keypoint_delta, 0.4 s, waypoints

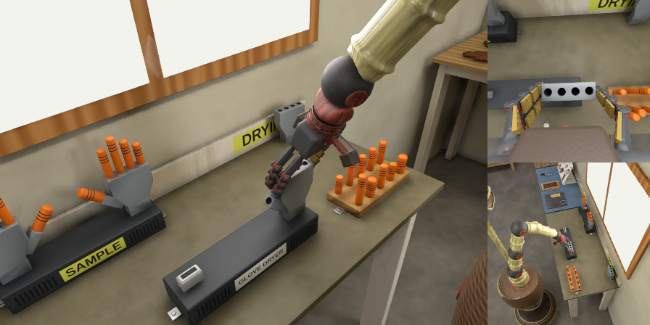R 74 480 618, -27 91 32, 77 1 64, 103. Base. Camera 651, -4 57 82, 100 8 0

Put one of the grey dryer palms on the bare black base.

R500499500480501481524501517 B500500500
